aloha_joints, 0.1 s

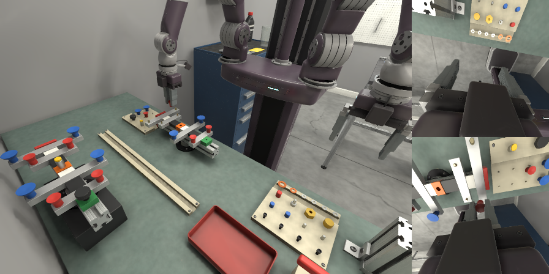R joints 11 15 35 104 -1 25 -11, 389 -256 137, 0 -1 -100, 1 -100 1, 21. L joints 35 6 25 113 -1 36 -34, 320 370 219, 0 1 -100, 0 -100 -1, 94. Torso joints 740. Base. Camera 837 317 501, -61 -51 -61, -66 75 3
[0.606, 0.098, 0.438, 1.971, -0.009, 0.629, -0.599, 1.00, 0.198, 0.270, 0.613, 1.815, -0.021, 0.443, -0.187, 0.23, 0.740, 0.000, 0.000, 0.000]

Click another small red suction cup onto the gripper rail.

[0.606, 0.097, 0.437, 1.971, -0.008, 0.629, -0.601, 1.00, 0.113, 0.259, 0.616, 1.827, 0.001, 0.441, -0.123, 0.00, 0.740, 0.000, 0.000, 0.000]
